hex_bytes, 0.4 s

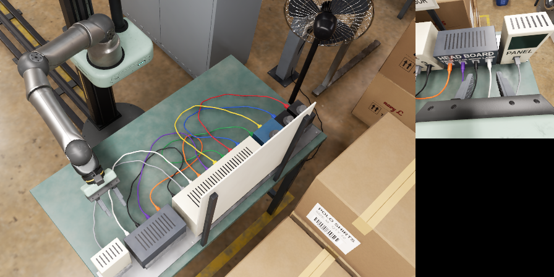R -209 1300 490, 47 71 -52, -74 0 -68, 47. Camera 2336, 6 86 51, 100 -7 0

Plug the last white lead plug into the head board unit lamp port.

70364141C7F86B87F654F
